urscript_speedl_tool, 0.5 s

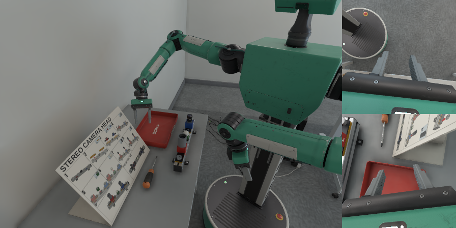R -156 599 866, 5 83 -56, -100 0 -8, 62. L 278 559 483, 40 91 -12, -28 0 -96, 45. Base. Camera 744, 0 54 84, 100 1 0

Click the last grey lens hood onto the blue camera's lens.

speedl(in_tool([-0.059, 0.221, -0.042, -0.24, 0.11, 0.33]), a=5) # right
rq_move(112) # right
speedl(in_tool([0.000, 0.001, 0.000, 0.00, 0.00, 0.00]), a=5) # left
rq_move(151) # left
set_base([0.000, 0.000, 0.000])
